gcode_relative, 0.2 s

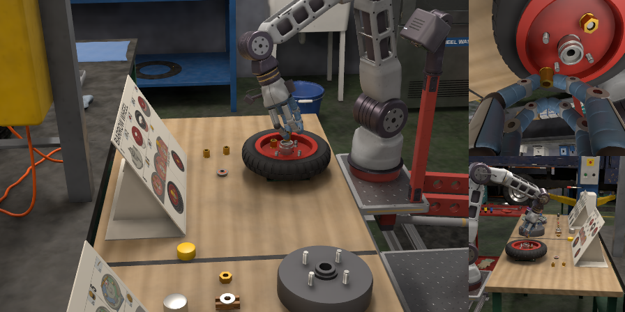R 621 220 147, -40 16 -91, -32 -95 -2, 12, tips 19 -14 146, 18 14 146, -18 7 146, -18 -4 146. Base. Camera 868 1739 866, -5 -89 -46, -100 6 -1

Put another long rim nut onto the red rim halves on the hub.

G91 G1 X-24.1 Y-5.9 Z-15.1 A0.1 B1.3 C-6.4 S0.0
